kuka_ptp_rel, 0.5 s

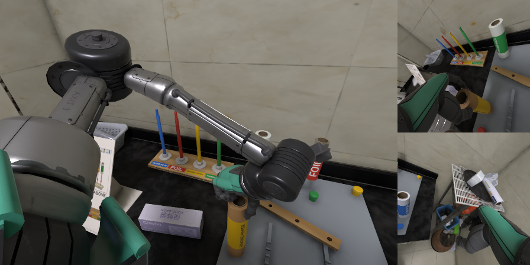R joints 29 98 -1 135 82 -78 54, 395 -301 1131, 0 0 -100, 99 -14 0, 11, tips 14 28 124, 15 65 125, 7 44 74, -10 41 66, -22 39 60. L joints 123 49 -122 136 79 -103 153, 354 220 989, 0 0 -100, -31 -95 0, 41, tips 15 -18 124, 24 -74 125, 7 -75 125, -10 -41 57, -21 -41 51. Torso joints 285. Base. Head 45 28. Camera 102 64 1362, 58 62 -53, 71 -71 -6

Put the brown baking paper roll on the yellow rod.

R: PTP_REL {A1 -0.57, A2 0.01, A3 0.61, A4 0.03, A5 -0.01, A6 -0.05, A7 0.10}
R: GRIP(11.5)
L: PTP_REL {A1 8.31, A2 8.95, A3 4.73, A4 -0.56, A5 2.68, A6 -4.85, A7 -16.22}
L: GRIP(26.1)
L: SET_ring({ring_x 0.4, ring_y -1.7, ring_z -0.7})
